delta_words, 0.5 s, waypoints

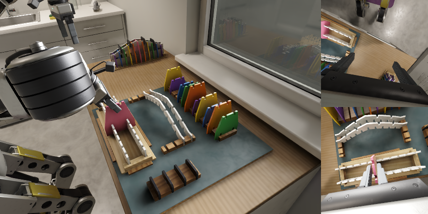R -173 397 521, 42 88 21, 46 0 -89, 16. L -371 234 774, 0 100 0, -64 0 77, 110. Base. Camera 528, -3 61 79, 100 5 0

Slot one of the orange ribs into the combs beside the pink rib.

R right 1 up 30 tipaway 0 L right 0 B500500500
